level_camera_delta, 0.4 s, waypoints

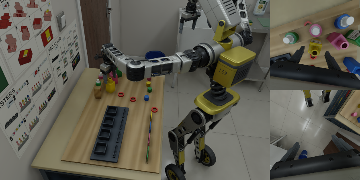R 373 604 1388, 0 100 0, -82 0 -57, 110. L -138 792 1057, -1 100 0, 60 0 80, 70. Base. Camera 899, 1 64 77, 100 -2 0

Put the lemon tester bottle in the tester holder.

R500500500 L500540499500500500500 B500500500
